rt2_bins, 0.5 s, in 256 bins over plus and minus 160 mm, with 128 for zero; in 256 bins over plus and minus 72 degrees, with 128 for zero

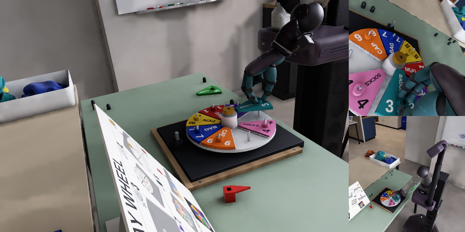R 316 181 103, 0 0 -100, 90 -44 0, 9, tips 15 36 124, 24 60 125, 6 60 125, -10 43 56, -22 42 51. Base. Camera 758 813 448, -25 -86 -45, -93 34 -12

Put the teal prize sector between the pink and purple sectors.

0 125 128 122 128 125 133 255 128 128 128 128 128 128 128 128 128 128 128 128 128 128 128 128 128 128
